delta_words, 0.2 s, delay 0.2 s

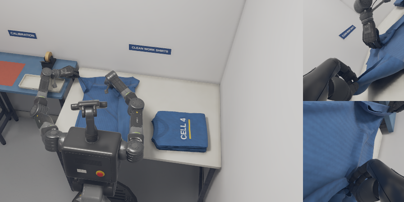R -212 1613 1516, 47 83 31, -82 27 50, 0, tips 16 49 120, 20 61 126, 4 50 122, -13 52 122, -27 53 109. L -491 1557 1551, 42 81 41, -82 53 -20, 0, tips 17 -47 121, 21 -59 126, 4 -54 124, -12 -51 122, -28 -53 109. Base. Camera 2444, 3 76 65, 100 -4 0

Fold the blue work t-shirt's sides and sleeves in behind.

R right 1 near 1 tipright 1t503517491i500480492m500499499r500501500l500500500 L right 0t501479489i499519492m500506497r500500500 B500500500
